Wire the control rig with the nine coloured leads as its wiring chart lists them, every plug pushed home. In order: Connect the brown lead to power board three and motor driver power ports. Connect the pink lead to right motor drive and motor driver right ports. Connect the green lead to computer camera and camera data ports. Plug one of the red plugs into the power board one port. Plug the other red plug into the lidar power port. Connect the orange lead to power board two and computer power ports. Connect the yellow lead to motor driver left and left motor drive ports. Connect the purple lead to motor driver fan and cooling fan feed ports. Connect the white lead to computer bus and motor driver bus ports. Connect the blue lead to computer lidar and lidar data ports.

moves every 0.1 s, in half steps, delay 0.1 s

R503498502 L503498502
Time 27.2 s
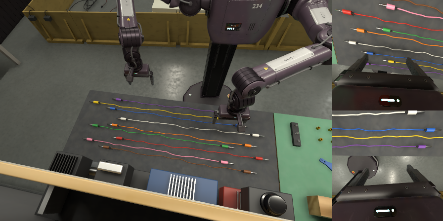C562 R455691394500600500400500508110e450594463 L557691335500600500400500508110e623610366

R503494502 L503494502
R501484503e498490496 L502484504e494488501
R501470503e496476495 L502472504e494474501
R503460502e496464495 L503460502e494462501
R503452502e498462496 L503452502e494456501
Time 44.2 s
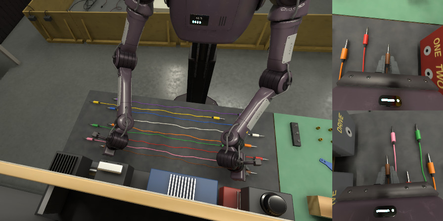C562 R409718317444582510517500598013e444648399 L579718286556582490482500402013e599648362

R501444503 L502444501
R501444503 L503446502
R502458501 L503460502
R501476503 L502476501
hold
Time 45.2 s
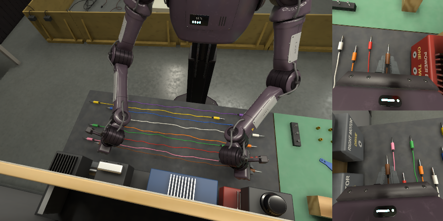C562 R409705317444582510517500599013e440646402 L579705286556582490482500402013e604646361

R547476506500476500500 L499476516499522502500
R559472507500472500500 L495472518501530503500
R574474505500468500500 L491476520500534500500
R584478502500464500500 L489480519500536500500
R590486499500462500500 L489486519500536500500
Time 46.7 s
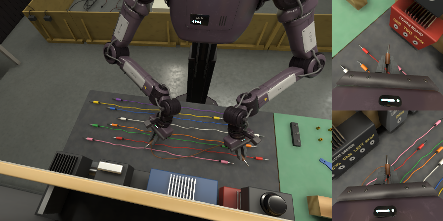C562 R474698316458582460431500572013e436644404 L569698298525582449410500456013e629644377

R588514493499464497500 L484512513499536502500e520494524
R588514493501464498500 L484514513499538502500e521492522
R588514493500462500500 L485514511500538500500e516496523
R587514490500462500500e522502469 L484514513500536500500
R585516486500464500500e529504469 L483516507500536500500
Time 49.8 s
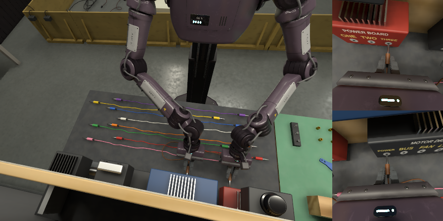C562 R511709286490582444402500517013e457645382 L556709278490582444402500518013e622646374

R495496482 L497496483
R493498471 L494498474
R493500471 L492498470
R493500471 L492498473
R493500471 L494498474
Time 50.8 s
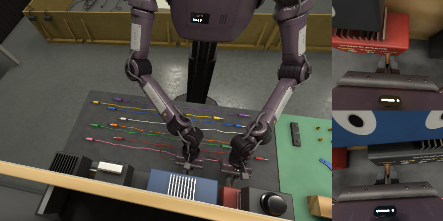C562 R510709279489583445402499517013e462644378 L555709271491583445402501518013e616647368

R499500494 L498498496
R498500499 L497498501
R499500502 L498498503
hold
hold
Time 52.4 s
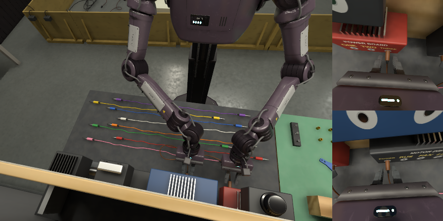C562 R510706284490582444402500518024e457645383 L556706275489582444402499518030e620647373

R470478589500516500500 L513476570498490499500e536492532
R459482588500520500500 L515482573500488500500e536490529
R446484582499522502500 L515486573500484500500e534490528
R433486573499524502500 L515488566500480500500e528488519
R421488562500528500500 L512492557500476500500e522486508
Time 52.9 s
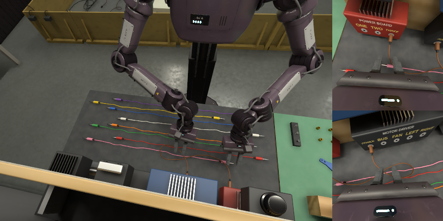C562 R499699308480582446406500535024e440645398 L560700295496582442400500506030e633644383

R412490551500530500500 L511496544500474500500e512488494
R407490540500530500500 L509498533501474498500e504492483
R406490535502530501500 L507498522501474498500
R405490532502532501500 L507502517500474500500
R405490532500532500500 L507502515500474500500
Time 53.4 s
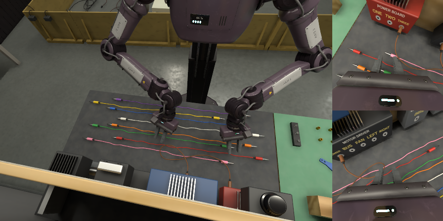C562 R474697320466582454420500560024e430642412 L562699305510582444402500481030e634641379

R405490532499530502500 L505502513500474500500
R403492528499530502500 L504502515500472500500
R402496522500530500500 L505502513500472500500
R401500519502530501500 L505502513500474500500
R402502515501530503500 L506502516500474500500
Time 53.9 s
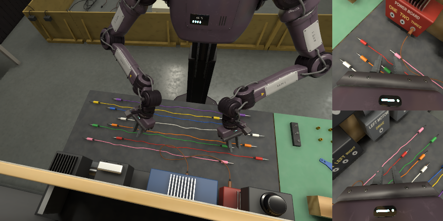C562 R447695326455582466440500580024e430642426 L564700308524582448410499457030e631641373

R402504508499532502500 L505502513500474500500
R403506503500532500500 L506506512500474500500
R404508502500530500500 L506508509500474500500
R403510499499528502500 L504514508500474500500
R402510498499528502500 L502522501500474500500
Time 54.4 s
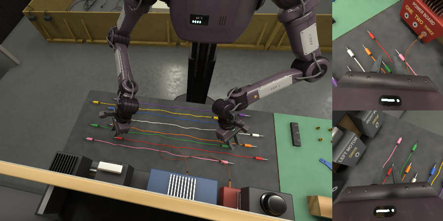C562 R419697327447582480466500594024e436646427 L565702311536582456423499436030e626642370

R403510499500530500500 L502532494500474500500
R406514498500530500500 L500538483500474500500
R408522500499532502500e492496451 L497542466500474500500
R421532501499532502500 L493534454500478500500
R439542504500528500500 L491518450500486500500
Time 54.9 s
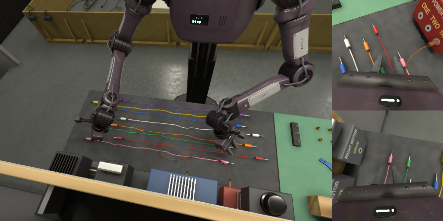C562 R393703326443582497495500600024e436647416 L564712305547582467442500419030e612648368

R463546504500522500500 L490504454500492500500
R481540504499518502500 L495500465499496502500
R493528503499512502500 L499498477499498502500
R499514504 L502498487500498500500
R501504503 L502498494
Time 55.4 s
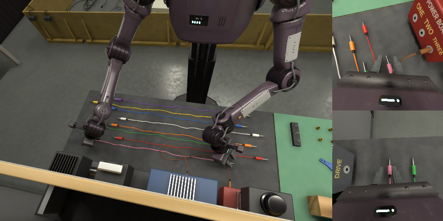C562 R385714326443582507513500599024e438646408 L562714295549582470447500415030e605649365

R501500503500500500500
hold
hold
hold
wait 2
R506496502 L504500501
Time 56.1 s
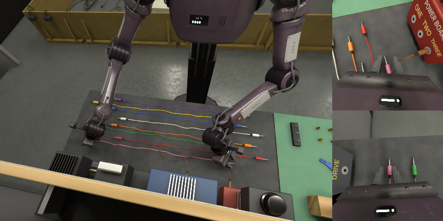C562 R384714326443582507512500599024e438646408 L562714294549582470448500415030e605649365

hold
hold
hold
R504498505500504500500 L503508507499498502500
R505498506500508500500 L502520508499496502500
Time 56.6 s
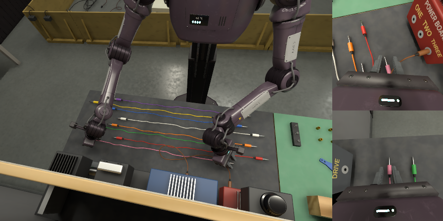C562 R385714327443582508514500599024e438646408 L563715294549582470448500414030e605649365

R505502506499508502500 L494524508
R504508508499506502500 L485520507
R504516505 L474512506
R503518502 L468502507
R503514502 L475498507
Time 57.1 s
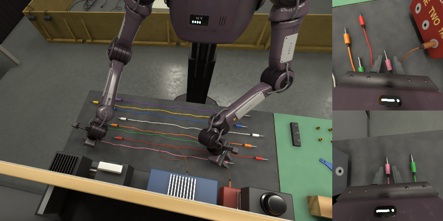C562 R385718328443582510518500598024e439647407 L557719296549582471449499414030e599650365

R503508502 L484498506
R503504502 L493498503500500500500
hold
hold
R502496501500500500476 L503500502500500500470
hold
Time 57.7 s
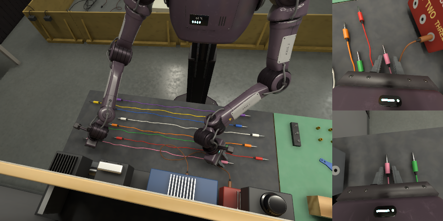C562 R386719328443582510518500598024e439647406 L555719296549582471449500414030e597649364

hold
L501498503
hold
hold
R502496504 L502496501
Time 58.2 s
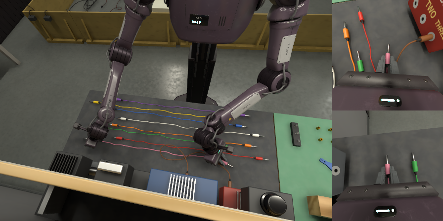C562 R386719328443582510518500598013e439647406 L555719297549582471449500414013e597649364

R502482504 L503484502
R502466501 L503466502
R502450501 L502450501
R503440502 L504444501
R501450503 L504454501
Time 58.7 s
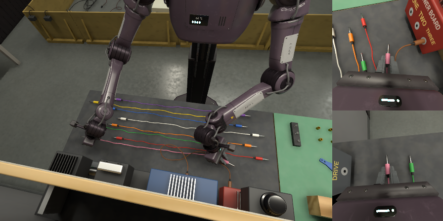C562 R386709328443582510518500598013e437646409 L555709297549582470449499414013e601648362

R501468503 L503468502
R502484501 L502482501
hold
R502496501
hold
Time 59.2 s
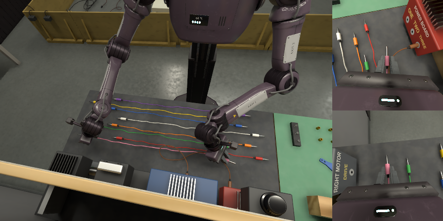C562 R386705328443582510518500598013e437646410 L555705296549582471449500414004e602647361

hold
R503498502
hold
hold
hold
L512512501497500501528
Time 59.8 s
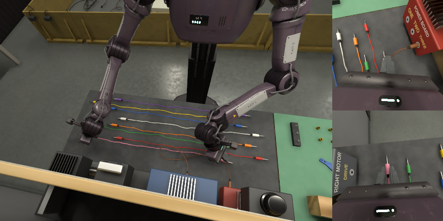C562 R386705328443582510518500598013e437646410 L555705297549582471449500414000e602647361

L519522501495500504500
L524528500494500505500
L524528500493500503500
L522532500494500501500
L514534500496500502500
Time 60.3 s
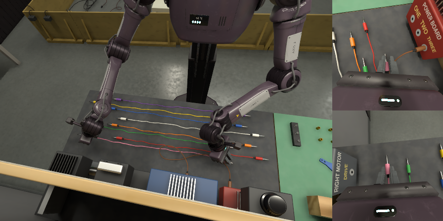C562 R386705328443582510518500598013e437646410 L560712296548582467449495414018e605648364

L503532502
L490526508
L478514511
L472504512
L476498510
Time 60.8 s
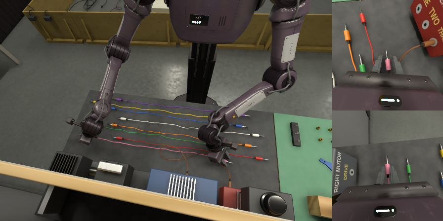C562 R386705328443582510518500598013e437646410 L556719298547581466449493414028e601649365

L484498509
hold
hold
L502500501499500502472
hold
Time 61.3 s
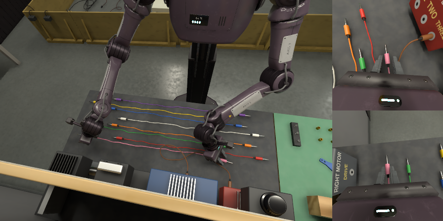C562 R386705328443582510518500598013e437646410 L554719299547582466449493414028e600649365

hold
hold
hold
hold
L503496502
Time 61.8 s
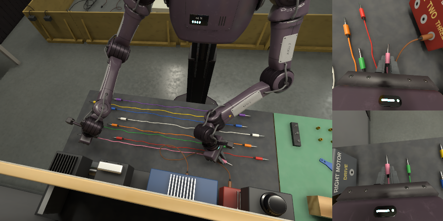C562 R386705328443582510518500598013e437646410 L554719299547582466449493414013e600649365

L503484502
L503468502
L502450501
L503442499
L502452501
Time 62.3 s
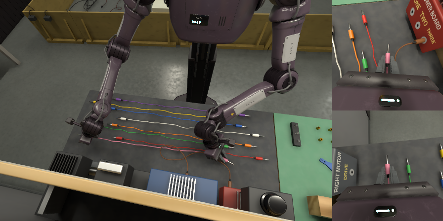C562 R386705328443582510518500598013e437646410 L554709299546582466449493414013e604647363

L503468502
L503484502
hold
hold
hold
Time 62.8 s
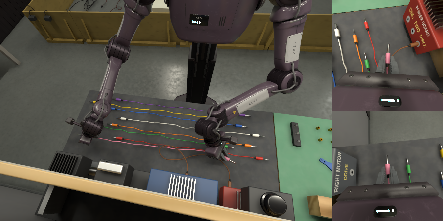C562 R386705328443582510518500598013e437646410 L554705299547582466449493414013e605646361

hold
L502496501
R504492505500496500500 L495486504495504497500
R504486508500488500500 L490474508490508493500
R502478511500482500500 L485460511486512493500
R503474514500476500500 L480448515481514492500
R503476514500472500500 L476444517480516491500
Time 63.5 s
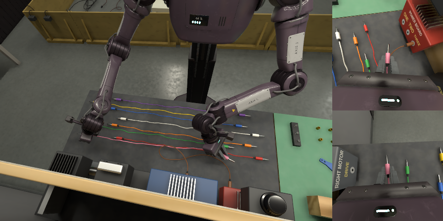C562 R386702329443582504508500600013e436647417 L551699300547576456443488419013e607641354

R502480511500472500500 L470444518477518491500
R503484507500472500500 L465448522476520496500
R504488505500470500500 L461456524480522501500
R502490504499470502500 L458470529484526506500
R503490502499470502500e505500525 L453480533486528510500
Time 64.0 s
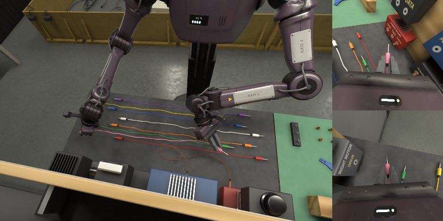C562 R386698331444582488480500598013e439648427 L541685306539562433428475435013e606629343

R503492502500470500500 L450488534488528514500
R502494501500470500500 L449496535491528516500
R503496502500470500500 L449500535493530517500
R502496504500470500500 L447498534494532515500
R503498502500470500500 L446500536496530517500
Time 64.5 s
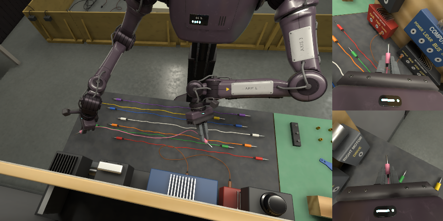C562 R386697331449582473453500588013e442649433 L526683315510558419418460460013e601620336

R503500502500472500500 L443504536499530519500
R502502504500472500500 L436508536501532520500
R504506505500470500500 L431514537502532518500
R503508507500470500500 L423524534505534518500
R503508507498470499500 L418530534509534516500e470504501
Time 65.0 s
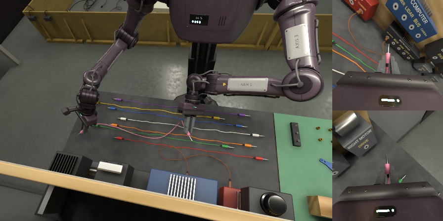C562 R386698332459582460430500571013e444649436 L508686324476557421418445485013e591615333

R504510508498470499500 L418536531510532514500e471514507
R505510506500470500500 L416540530510530514500
R505508506500470500500 L417540528511530512500e481540521
R503508507500470500500 L419540526512530511500e489548526
R503510507500470500500 L417542518512530511500e483540525
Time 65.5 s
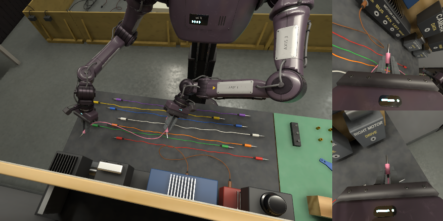C562 R387701333472582449412500548013e441647439 L484697331448558437424436503013e584622336

R504510505500470500500 L419542505511528512500e472528522
R503512502500472500500 L433538473509522508500e480528522
R502514494500472500500 L450532441507514505500e488526521
R497518469500478500500 L469522418e485514511
R491520445500484500500 L482512410502502501500e481500504
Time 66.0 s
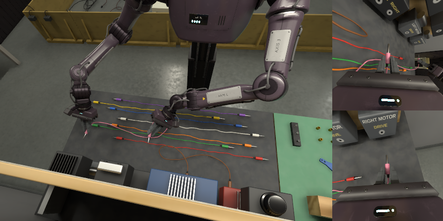C562 R387706332487582444403500523013e435644435 L465707324433558453430429513013e578629341

R490516437 L488506412e477494501
R489506442 L491502426e476494503
R493500454 L493498444e478496504
R497496469 L496496461e481498504
R500494483 L498496479e484498501
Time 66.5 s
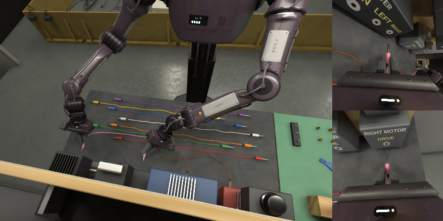C562 R384709317490582444402500518013e431643420 L461709304433558454431429513013e573627342

R501496491 L501496488
hold
hold
hold
R498496489 L501498488503504499500
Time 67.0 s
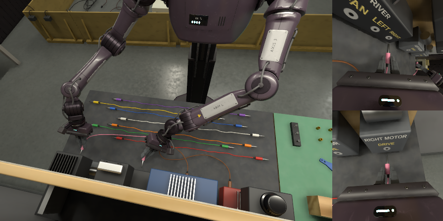C562 R384709315490582443402500518013e431643419 L461709301433558454431429513013e572627341

R494496477 L500498476507508500500
R494496477 L498498474506506499500
R498496482 L499498480
R500496486 L499496484
R500496483 L500496483500500500500
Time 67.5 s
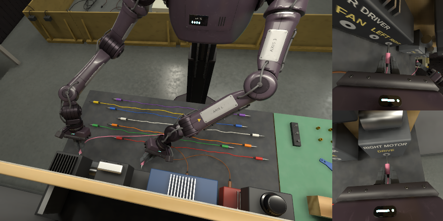C562 R382709309490582444402500518013e430642412 L460709295431560459431429513013e570626341

R499498477 L498498479
R497498473 L497498473
R497498473 L496496471
R497496473 L498496472
R496496471 L497496466
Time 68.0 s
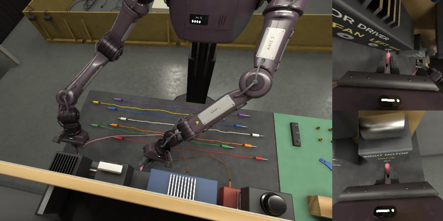C562 R381709305490582444402500518013e430639405 L459709291431561460430429513013e566626343

R495498472 L497496466
R498498479 L498496474
R500496486496500502500 L500496483
R501496491 L501496488
R502496497 L502496494
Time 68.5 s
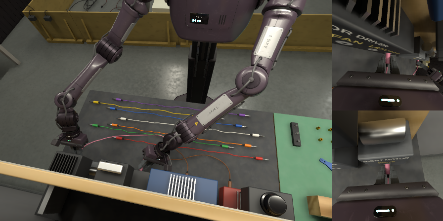C562 R381709302490583445402500518013e430639403 L459709289431561460430429513013e564626344

R503496499 L504496498e499496497
R503496502 L504496501
R503496502 L504496501
hold
hold
